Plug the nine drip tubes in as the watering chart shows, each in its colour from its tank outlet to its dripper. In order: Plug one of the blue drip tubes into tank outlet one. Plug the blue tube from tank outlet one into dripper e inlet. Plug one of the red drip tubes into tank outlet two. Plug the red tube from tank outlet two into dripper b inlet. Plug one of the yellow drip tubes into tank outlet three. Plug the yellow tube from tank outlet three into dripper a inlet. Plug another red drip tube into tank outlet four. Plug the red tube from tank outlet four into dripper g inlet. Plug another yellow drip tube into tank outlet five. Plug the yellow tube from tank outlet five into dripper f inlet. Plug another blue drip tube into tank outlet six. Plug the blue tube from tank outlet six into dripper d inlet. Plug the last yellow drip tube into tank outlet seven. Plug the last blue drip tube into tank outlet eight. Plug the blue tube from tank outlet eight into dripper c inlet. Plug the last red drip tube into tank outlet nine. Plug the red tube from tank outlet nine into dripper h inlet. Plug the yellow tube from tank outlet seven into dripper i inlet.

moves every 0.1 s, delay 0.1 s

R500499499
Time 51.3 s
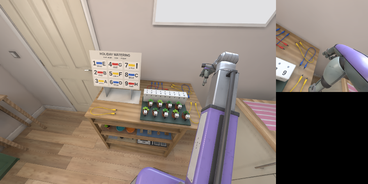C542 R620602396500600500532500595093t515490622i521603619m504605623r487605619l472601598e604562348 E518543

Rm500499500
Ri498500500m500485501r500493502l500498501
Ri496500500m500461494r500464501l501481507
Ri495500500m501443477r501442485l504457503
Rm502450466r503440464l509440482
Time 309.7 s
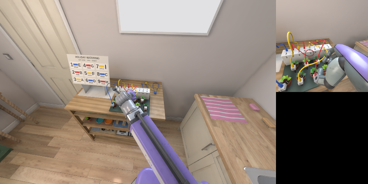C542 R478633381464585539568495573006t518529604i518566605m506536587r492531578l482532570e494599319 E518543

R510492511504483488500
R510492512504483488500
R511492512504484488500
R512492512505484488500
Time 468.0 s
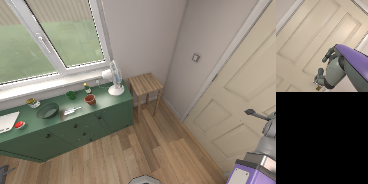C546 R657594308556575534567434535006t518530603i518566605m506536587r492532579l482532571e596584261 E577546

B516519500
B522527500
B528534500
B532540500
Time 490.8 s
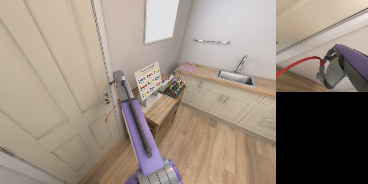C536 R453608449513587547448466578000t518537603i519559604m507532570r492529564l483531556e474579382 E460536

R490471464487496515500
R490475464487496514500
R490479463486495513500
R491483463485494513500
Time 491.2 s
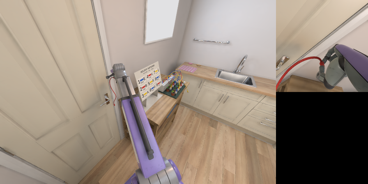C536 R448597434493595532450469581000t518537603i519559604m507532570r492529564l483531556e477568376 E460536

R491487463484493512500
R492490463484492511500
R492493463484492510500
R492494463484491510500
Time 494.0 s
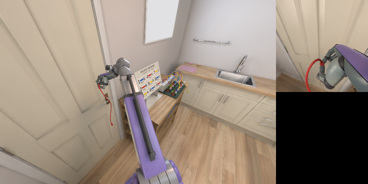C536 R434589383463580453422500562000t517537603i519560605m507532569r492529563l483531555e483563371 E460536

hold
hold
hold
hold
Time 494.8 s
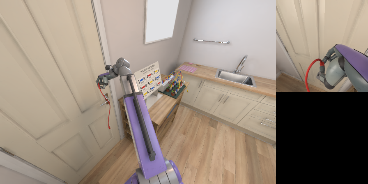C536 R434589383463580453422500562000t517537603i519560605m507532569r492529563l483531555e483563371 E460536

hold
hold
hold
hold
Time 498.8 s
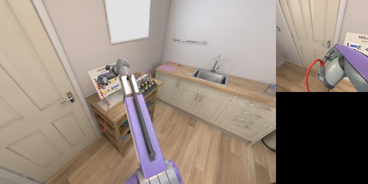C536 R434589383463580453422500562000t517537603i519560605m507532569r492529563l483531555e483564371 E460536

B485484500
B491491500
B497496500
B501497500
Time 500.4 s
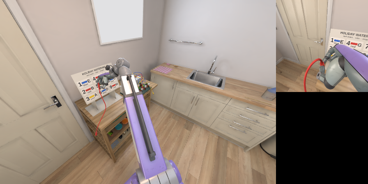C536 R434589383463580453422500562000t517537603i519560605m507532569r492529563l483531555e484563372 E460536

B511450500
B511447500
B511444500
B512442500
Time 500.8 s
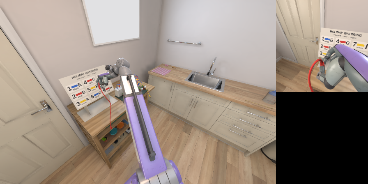C536 R434589383463580453422500562000t517537603i519560605m507532569r492529563l483531555e486563374 E460536

Rt502509496i502489493l500500502 B513439500
B514436500
B513434499
B514431499
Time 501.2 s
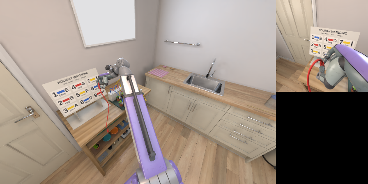C536 R434589383463580453422500562000t517537603i519560604m507532569r492529563l483531556e486563374 E460536

B514430500
B515430500
B515428500
B515427500
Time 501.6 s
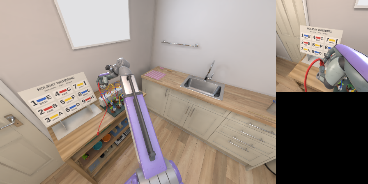C536 R434589383463580453422500562000t517537603i519560604m507532569r492529563l483531556e486563374 E460536

B515426500
B515425500
B516425500
B516424499
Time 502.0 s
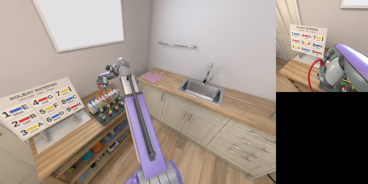C536 R434589383463580453422500562000t517537603i519560604m507532569r492529563l483531556e486563375 E460536

B515426499
B515426500
B515426500
B515427500
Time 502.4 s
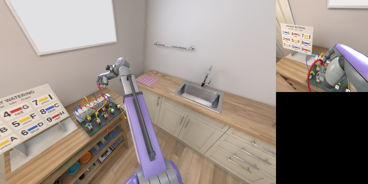C536 R434589383463580453422500562000t517537603i519560604m507532569r492529563l483531556e483563371 E460536

B515428500
B515429500
B514430499
B514432499
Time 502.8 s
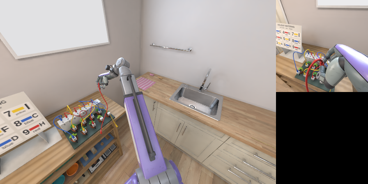C536 R434589383463580453422500562000t517537603i519560604m507532569r492529563l483531556e483563371 E460536

B514435500
B513436500
B513438500
B512441500
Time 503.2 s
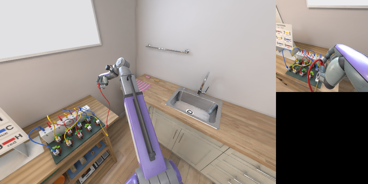C536 R434589383463580453422500562000t517537603i519560604m507532569r492529563l483531556e484563371 E460536

B512444500
B511446500
B511448500
B510452500
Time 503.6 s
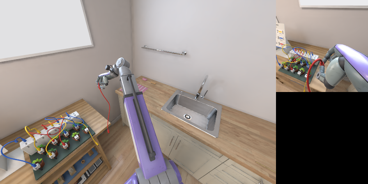C536 R434589383463580453422500562000t517537603i519560604m507532569r492529563l483531556e485563373 E460536

B509456500
B508459499
B508462499
B507465500
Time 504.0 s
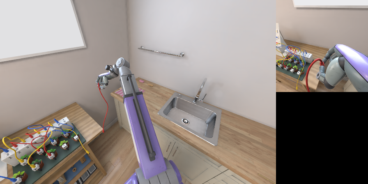C536 R434589383463580453422500562000t517537603i519560604m507532569r492529563l483531556e485563373 E460536

B506469500
B505473500
B505477500
B504481500
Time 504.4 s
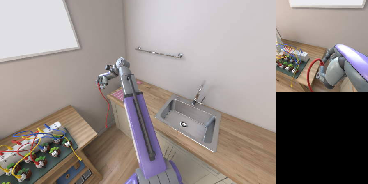C536 R434589383463580453422500562000t517537603i519560604m507532569r492529563l483531556e484563372 E460536

B503485500
B502489500
B502493500
hold
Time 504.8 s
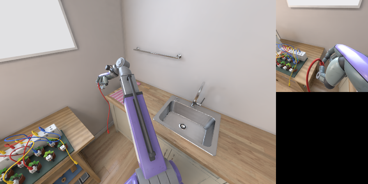C536 R434589383463580453422500562000t517537603i519560604m507532569r492529563l483531556e483563371 E460536

hold
hold
hold
hold
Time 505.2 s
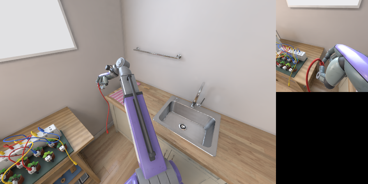C536 R434589383463580453422500562000t517537603i519560604m507532569r492529563l483531556e483563371 E460536

hold
hold
hold
hold
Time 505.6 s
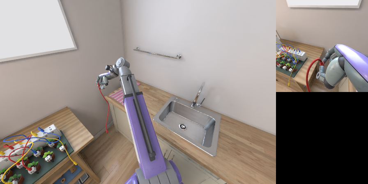C536 R434589383463580453422500562000t517537603i519560604m507532569r492529563l483531556e483563371 E460536

hold
hold
hold
hold
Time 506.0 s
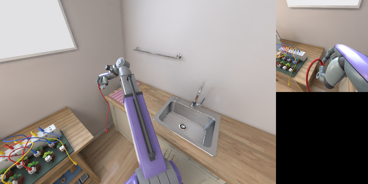C536 R434589383463580453422500562000t517537603i519560604m507532569r492529563l483531556e483563371 E460536

hold
hold
hold
hold
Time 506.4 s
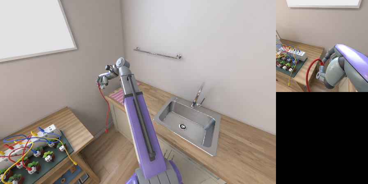C536 R434589383463580453422500562000t517537603i519560604m507532569r492529563l483531556e483563371 E460536

E508501
E530505
E562511
E595517
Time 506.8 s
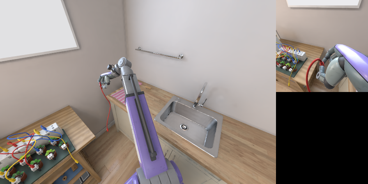C536 R440589386461580454424500565000t517537603i519560604m507532569r492529563l483531556e489563372 E462537

E623522
E640525
E645526
E639525
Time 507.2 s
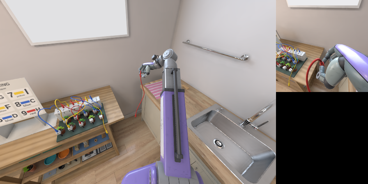C541 R516587396445580477461500592000t517537603i519560604m507532569r492529563l483531556e554562362 E489541

E620522
E589516
E554510
hold
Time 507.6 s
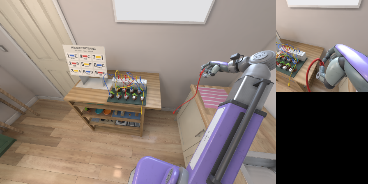C547 R604585361441580511518500598000t517537603i519560604m507532569r492529563l483531556e617560312 E522547

hold
hold
hold
hold
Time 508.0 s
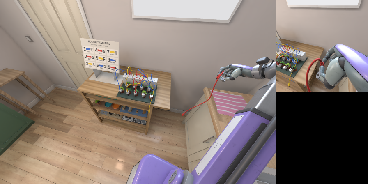C548 R611585355442580514524500597000t517537603i519560604m507532569r492529563l483531556e621559305 E525548

hold
R489504503499497501500
R478510508498494501500
R472515510498492501500
R473518509497492502500
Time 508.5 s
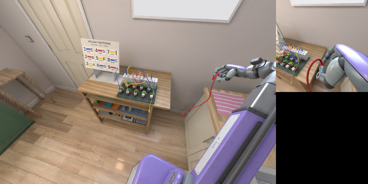C548 R606587357440580510519502598000t517537603i519560604m507532569r492529563l483531556e619561307 E525548

R472522508497492503500t501512494i503487492m500500501
R471525508496492503500t501510494i503488492
R466530510496491503500t501513493i503486490
R463535513496491503500t502515492i504484489
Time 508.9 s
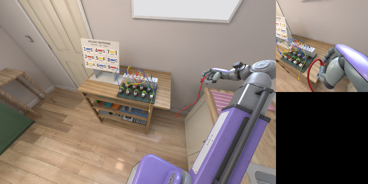C548 R594597360437578499507507599000t517537603i519559604m507532570r492529563l483531556e614568314 E525548

R463541514497492503500t502517490i504483487
R467543515497493502500t502518488i504481485
R474539521497494502500t503520487i505480484
R481533529498495501500
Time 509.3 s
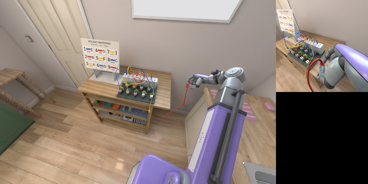C548 R580613366435575488496512599000t517538603i519559604m507532570r492529563l483531556e605581323 E525548

R487527535498496501500
R490525538
R492525540499499501500
R493526542
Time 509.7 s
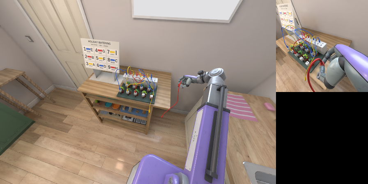C548 R575625380435574482490515598000t517538603i519559604m507532570r492529563l483531556e602590337 E525548

R494523546
R494520550
R494518552501501500500
R492517552
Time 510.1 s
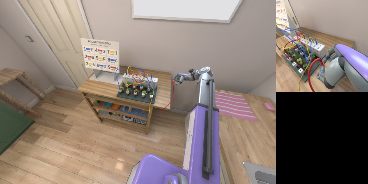C548 R572634399434573481489516598000t517538603i519559604m507532570r492529563l483531556e601598355 E525548

R490516549
R487517544
R484519541501501501500
R480520538
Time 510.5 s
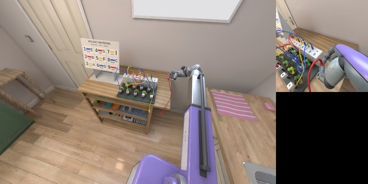C548 R567642418434573481489515598000t517538603i519559604m507532570r492529563l483531556e598604374 E525548

R478521536
R478520533
R482516525
R486511517
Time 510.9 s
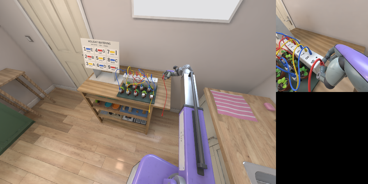C548 R558651433433572482489515598000t517538603i519559604m507532570r492529563l483531556e590614390 E525548

R489508511
R489508510t502516490i504483487m500500499l501500500
R491507510t502512493i503487491l501500499
R492505508t501509495i502489493
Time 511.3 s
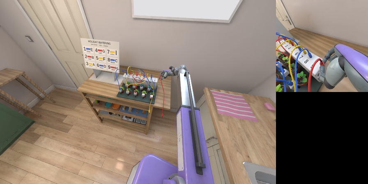C548 R553655438433572482490515598000t517538603i519559604m507532569r492529563l483531556e586617395 E525548

R495502504l501500500
Rl501500501
hold
hold
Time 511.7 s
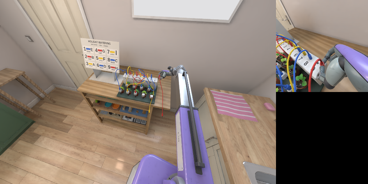C548 R552656440433572482490515598000t517537603i519559604m507532569r492529563l483531556e585618396 E525548

hold
hold
R502498498
hold
